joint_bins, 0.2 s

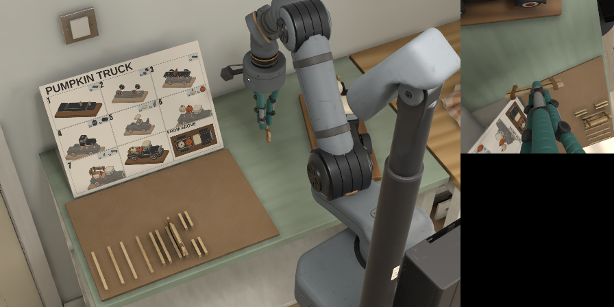R joints -7 20 35 100 -14 53 54, 590 -65 169, 0 0 -100, -99 -16 0, 10. Torso joints 829. Base. Camera -516 731 1519, 58 -36 -73, -55 -83 -2

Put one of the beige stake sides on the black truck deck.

145 127 137 107 126 141 111 0 128 128 128 128
